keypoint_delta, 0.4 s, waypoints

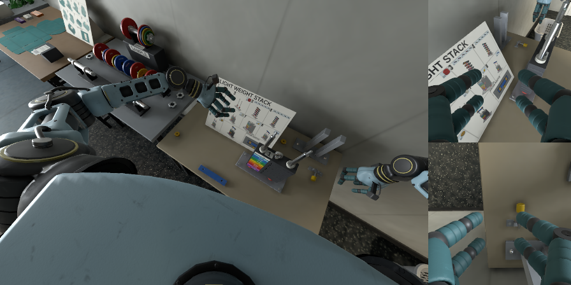R 567 613 115, 0 100 0, -82 0 57, 38, tips 19 -27 131, 19 27 131, -19 27 130, -19 -27 131. L 60 446 383, 85 51 -8, -9 0 -100, 42, tips 19 29 131, 19 -29 131, -19 -29 131, -19 29 131. Base. Camera 784, 0 90 44, 100 0 0

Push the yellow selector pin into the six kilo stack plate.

R485582550491499503505499493t500502500i500498501m500498501r500502501 L500500501501501499501501499i500500500m500500500r500500500 B500500500
